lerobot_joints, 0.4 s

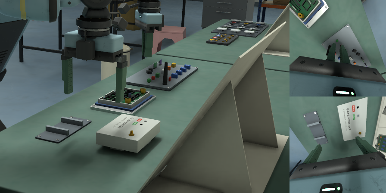R joints 133 39 -96 78 -82 92 -54, 610 -268 115, 1 0 -100, 100 5 1, 109. L joints 136 42 -99 104 -80 87 -76, 516 197 103, 1 -1 -100, -69 73 -1, 15. Torso joints 326. Base. Camera 1104 -1095 412, -39 87 -30, 90 43 5
{"right_j1.pos": 133.0, "right_j2.pos": 39.0, "right_j3.pos": -95.9, "right_j4.pos": 78.3, "right_j5.pos": -82.5, "right_j6.pos": 91.8, "right_j7.pos": -53.8, "right_grip.pos": 99, "left_j1.pos": 136.5, "left_j2.pos": 42.0, "left_j3.pos": -99.3, "left_j4.pos": 104.0, "left_j5.pos": -80.3, "left_j6.pos": 86.9, "left_j7.pos": -75.5, "left_grip.pos": 13, "t1.pos": 325.9, "forward.pos": 0.0, "left.pos": 0.0, "turn_left.pos": 0.0}

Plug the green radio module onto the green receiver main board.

{"right_j1.pos": 133.1, "right_j2.pos": 39.0, "right_j3.pos": -95.9, "right_j4.pos": 78.3, "right_j5.pos": -82.5, "right_j6.pos": 91.9, "right_j7.pos": -53.8, "right_grip.pos": 99, "left_j1.pos": 139.9, "left_j2.pos": 60.1, "left_j3.pos": -103.5, "left_j4.pos": 110.9, "left_j5.pos": -81.6, "left_j6.pos": 88.1, "left_j7.pos": -53.8, "left_grip.pos": 13, "t1.pos": 324.9, "forward.pos": -0.2, "left.pos": 0.2, "turn_left.pos": 0.0}
